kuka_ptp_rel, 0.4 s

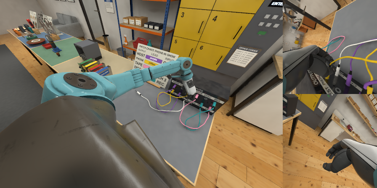R joints 107 90 -98 122 72 -63 36, 428 -403 1123, 0 0 -100, 100 0 0, 24, tips 15 27 124, 23 66 125, 7 67 125. L joints 56 33 -42 72 77 -79 -84, 565 226 978, 33 10 -94, 15 98 16, 13, tips 15 -33 124, 24 -59 126, 6 -63 125. Torso joints 394. Base. Head 55 48. Camera 86 64 1449, 39 54 -75, 82 -58 0

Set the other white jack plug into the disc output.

R: GRIP(24.7)
L: PTP_REL {A1 -0.01, A2 0.03, A3 0.00, A4 0.06, A5 0.00, A6 0.00, A7 0.03}
L: GRIP(25.0)
L: SET_thumb({thumb_x -0.2, thumb_y 0.2, thumb_z 0.4})
L: SET_index({index_x 0.3, index_y -1.6, index_z -0.7})
L: SET_middle({middle_x -0.4, middle_y 0.8, middle_z 0.5})
SET_base({forward -0.3, left 0.0, turn_left 0.00})
